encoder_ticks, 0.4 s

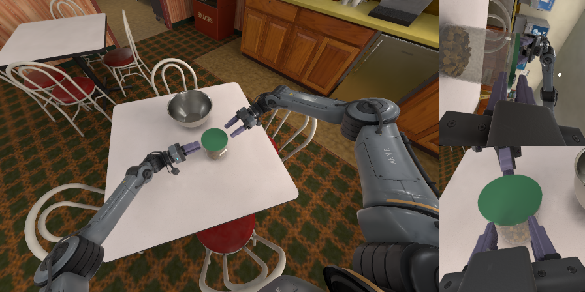R joints 87 51 -113 67 -30 62 42, 579 -265 902, -1 87 -50, 100 1 0, 50. L joints 57 18 -82 57 -12 50 140, 582 -92 884, 0 -100 0, 0 0 100, 18. Torso joints 442. Base. Head -26 60. Camera 220 -30 1480, 45 -22 -86, -44 -90 0
3037,2626,763,2814,1704,2754,2521,50,2692,2251,1119,2701,1909,2616,3640,18,442,0,0,2048,1749,2726

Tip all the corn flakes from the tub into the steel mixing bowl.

3037,2627,762,2815,1704,2754,2521,50,2691,2242,1120,2698,1909,2611,3638,18,442,0,0,2048,1749,2726
